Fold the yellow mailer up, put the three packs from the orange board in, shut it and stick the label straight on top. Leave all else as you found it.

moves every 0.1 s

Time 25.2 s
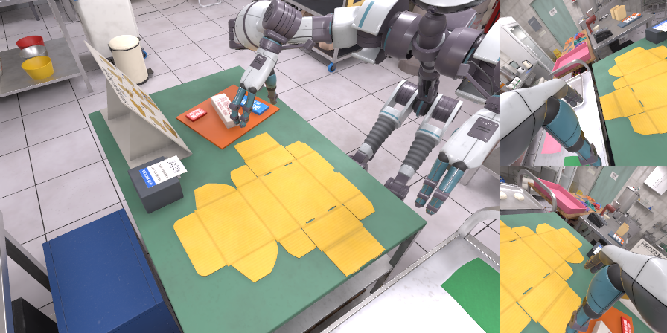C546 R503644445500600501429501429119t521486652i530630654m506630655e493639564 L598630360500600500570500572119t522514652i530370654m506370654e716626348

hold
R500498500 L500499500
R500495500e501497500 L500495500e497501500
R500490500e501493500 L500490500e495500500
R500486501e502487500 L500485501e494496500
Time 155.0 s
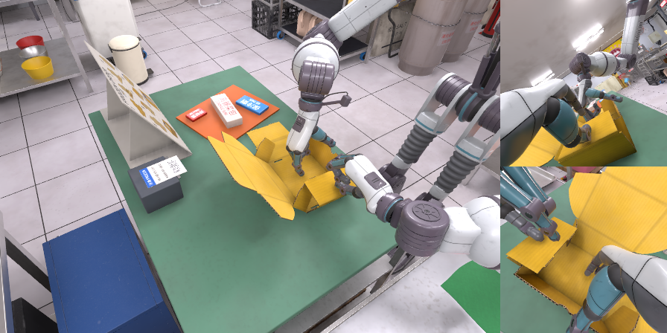C546 R545673421541591507424538447082t520480650i521610655m508555589e566637542 L553656387465574557539567437010t524460649i522412655m509446593e688624329

Lt500546502
Lt501546503
Lt500545503
Lt497545503
hold
Lt497544503
Lt497544503
L498522502t497543503
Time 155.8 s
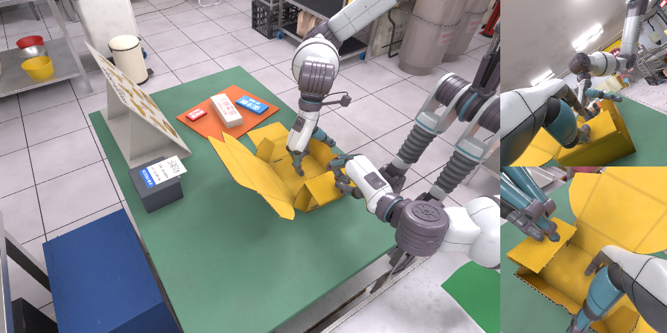C546 R545673421541591507424538447082t520480650i521610655m508555589e566637542 L553656387465574557539567437010t523460649i522412655m509446593e688624329

Lt498543503
Lt499543503
hold
Lt500542504
Lt499541504
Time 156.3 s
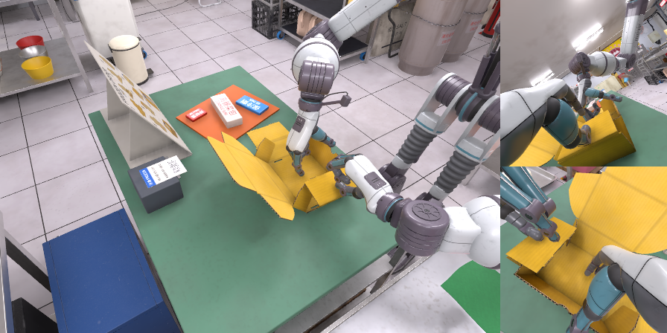C546 R545673421541591507424538447081t520480650i521610655m508555589e566637542 L553656387465575556539566436012t523461648i522412655m509446593e688624329

Lt498540504
Lt498539503
hold
hold
Lt500539504
Lt499538504
Lt499537504
Lt499536504
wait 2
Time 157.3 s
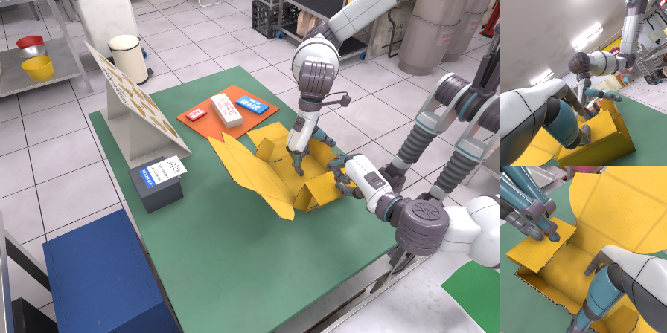C546 R545673421541591507424538447081t520480650i521610655m508555589e566637542 L553656387465575556539566436012t523461647i522412655m509446593e688624329

Lt499535504
hold
hold
hold
hold
Lt499534504
hold
hold
hold
hold
hold
hold
hold
Lt499533504
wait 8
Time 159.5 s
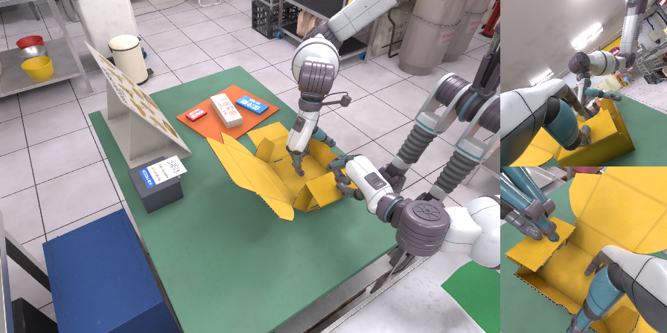C546 R545673421541591507424538448081t520480650i521610655m508555589e566637542 L554656387465575556539566436013t523462647i522412655m509446593e688624329

hold
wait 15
L496501504500500499500t499528506i501505499
L495481504499500498500t499518507i501507500e499488491
L496470501498500498500t500508505e498480486
L498467497497500498500t500494501i500505500
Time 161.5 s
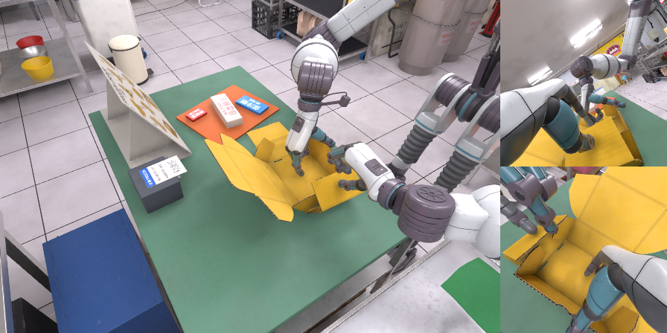C546 R544674421542591507424539447081t521480650i522608655m508555589e566637542 L553647387467578553541562433026t522479653i523418655m509446593e687618325

L502473492496500498500t500489500i500504500
L505481487496500497500t499489500
L510488477496500496500t500489500
L515491468496500496500t500497499i501505499e514478487
L518495462495500496500t501489497i502513496m500500497
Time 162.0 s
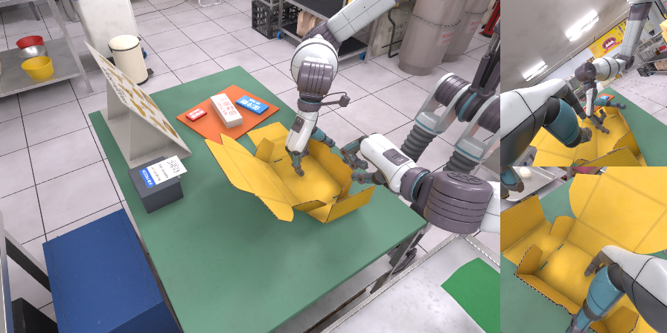C546 R544673421542590507424539448081t521480650i522608655m508555589e566637541 L557637378470583547544555429011t522465653i523422655m509446593e691607318

L518499461495501495500t500499500i500499500m499500500
L516508464495501495500t500498501i499495501m500500501
L514518467495500495500t500502501i500497501m500500501
L513530471495500496500t501491498i502510497m500500497e511495498
L511538475495500496500t500499500i500498500m500500501e507499500
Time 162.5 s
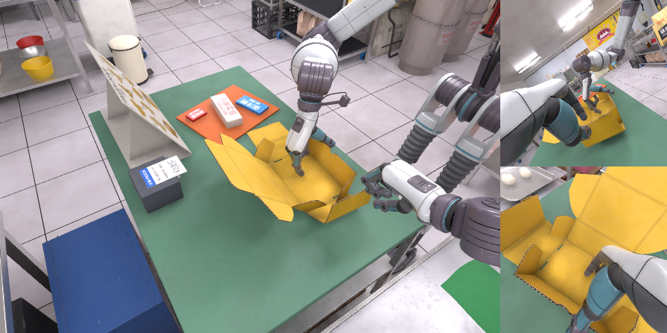C546 R544673421542591507424539448081t520480650i522608655m508555589e566637541 L567643359476590537547544423001t522459652i525430653m508446591e698601314

L507542483496500496500i499495501m500500501e502505502
L502544492496500496500e498509504
L498546500496500497500e494513506
L495546504497500498500e492514507
L494542508498500498500t500501500
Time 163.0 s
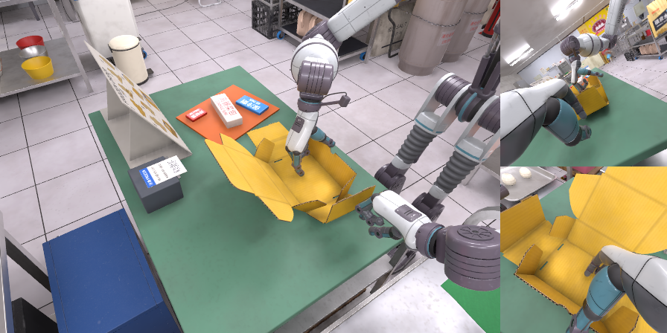C546 R544673421542591507424539448081t520480650i522608655m508555589e566637541 L568665357481593532548538421007t522461653i524422655m508446593e697606317

L494534509498500498500
L492522512
L490514515500500500500
L489508516502500501500
L490505515504500502500
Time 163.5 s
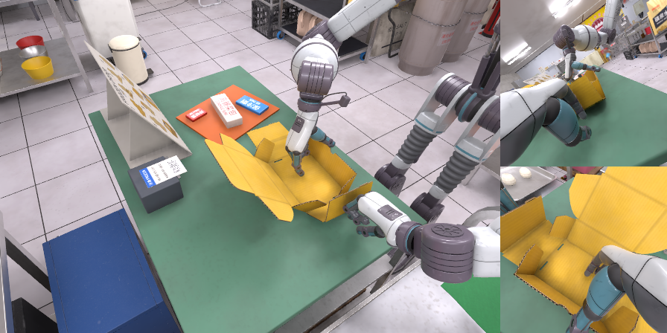C546 R544673421542591507424539448081t520480650i522608655m508555589e566637541 L565672364481593532548537421007t522462653i524423655m508446593e693611320

L492505513506499504500
L492505512508500505500
L491504513509500506500i500498501
L490502514510500506500i499497501e499516510
L491501514510500506500
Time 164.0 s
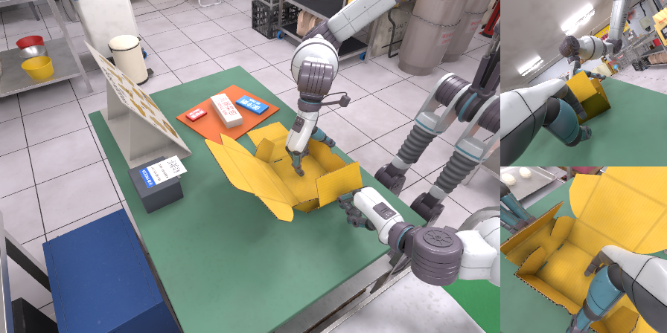C546 R544674421542591507424539448081t520480650i522608655m508555589e566637541 L561672372472584546544554428008t522462653i523422655m508446593e692619325

L491500513509500505500
L492500512508500505500
L492499511508500505500
L493499508507500504500
L494500507506499503500
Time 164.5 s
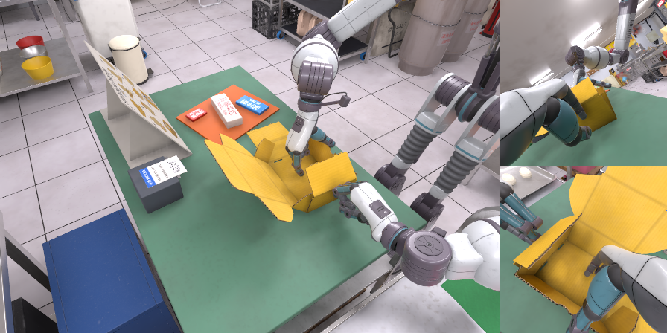C546 R544674421542591507424539448081t520480650i522608655m508555589e566637541 L557670379465574557539567437007t522462653i523423655m508446593e691627331

L495500506505499502500
L496502504503500502500
L496501502
L497502501501500500500i499496500
hold
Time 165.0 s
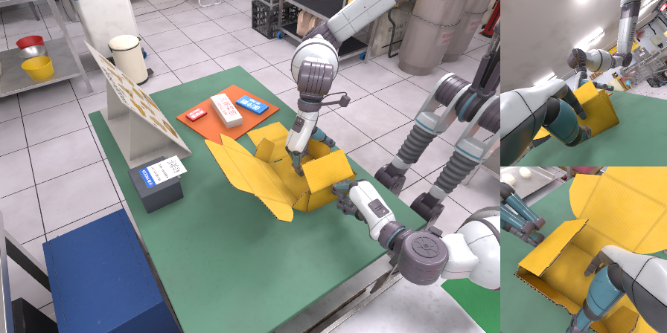C546 R544674421542591507424539448081t520480650i522608655m508555589e566637541 L557669380463571560537571440007t522462653i524423654m508446593e691630333

Li499495500
Li499495501
L498502499t500503500i499492501
L500500497502502501500t500506500i498488501
L501498495505503503500t500508500i498484500
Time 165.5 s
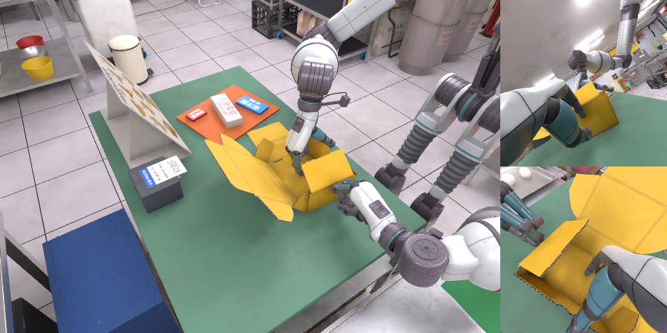C546 R544674421542591507424539448081t520480650i522608655m508555589e566637541 L557669380463570561536571440011t521465653i523420654m509446593e691630333

L500497496506503503500i498485500
L499496497506503503500i498488500
L497493498505503503500e493501502
L496493500505503502500i499493501
L495491503505503502500i499495501
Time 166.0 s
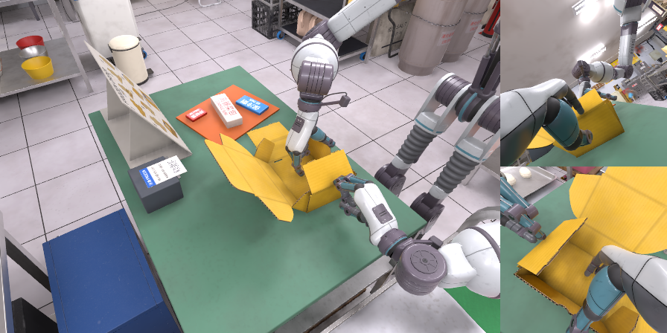C546 R544674421542591507424539448081t520480650i521608655m508555589e566637541 L557664379462561569528579446024t521470653i522407654m509446593e688632335

L494494506505503501500i500500501
L494495506503502501500i500503500
L494495506i500505500
L494496506i500505500
L494498506i500505500
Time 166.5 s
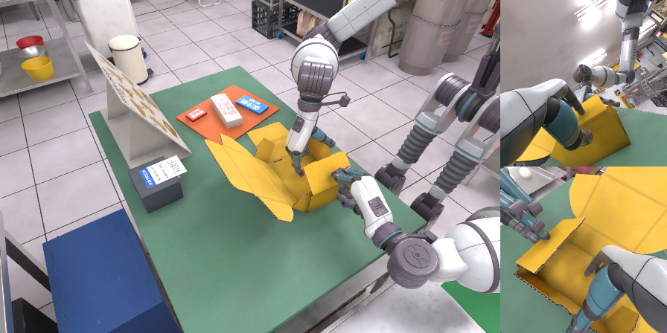C546 R544674421542591507424539448081t520480650i522608655m508555589e566637541 L555660383463557573526582448022t521471653i522410655m509446593e686633337

L494501506i500504500
L495503505i500503500
L495505503499500499500
L496507502498500498500i500502500
hold
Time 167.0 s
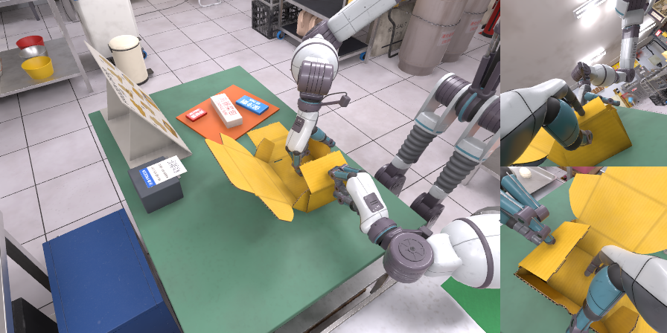C546 R544674421542591507424539448081t520480650i522608655m508555589e566637541 L554661386464559572526581447022t521471653i522411655m509446593e684634337

hold
Li500504499
hold
Rm500500499 Li501505499
Rt501511504i500507500m500500501 L498505500
R505520502t501508503i500511500m500500502 L497506500i501505499
R505512503t501506503i500520498m500500504 Li501506499
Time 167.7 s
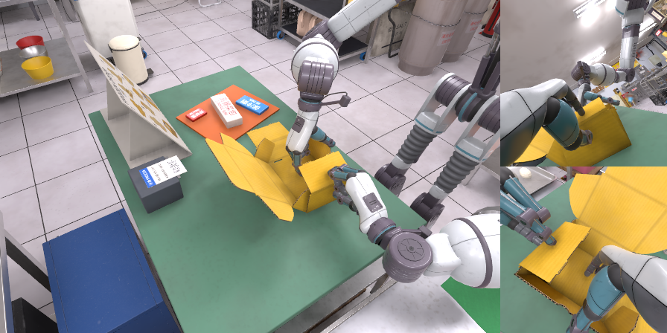C546 R544673421542591507424539448081t520481650i521609656m508554590e566637541 L554662386464559572526581447022t521471653i522411655m509446593e684634338

R506502504i500522497e498498501 L498505499
R510490507502500497500t502506502i501524494e497495505
R513477510500501499500t502505502i501522493e497493510 Li501507499
R509463514497501500500t500501501i500506498 Li500508499
R502458518493502501500t500499500i500501500 Li500508499
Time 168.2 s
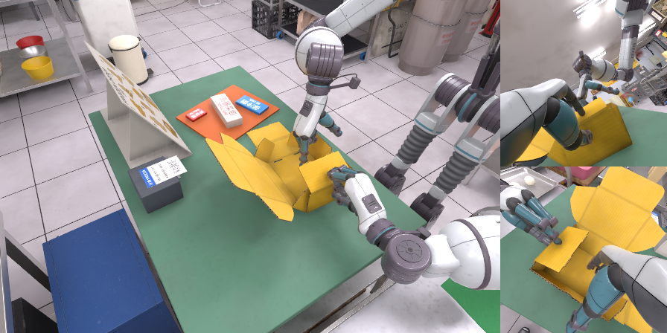C546 R549661426541591504423537447085t522488652i522632652m508555593e565635546 L553662385464559573526581447021t521471653i522413655m509446593e684634337

R493457521490503500500i500498501
R487464523488504500500
R480482526485505499500 L500506501
R474500528483506498500
R470511529482506498500 Li500505499
